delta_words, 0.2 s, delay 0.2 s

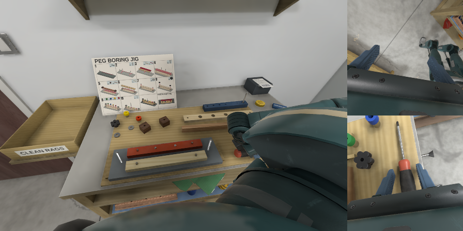R 317 464 307, 57 82 9, 17 0 -99, 49. L -558 212 -189, 0 100 0, 81 0 59, 110. Base. Head -36 42. Camera 500, 0 67 74, 100 0 0

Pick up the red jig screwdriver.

R down 9 tipaway 0 B500500500
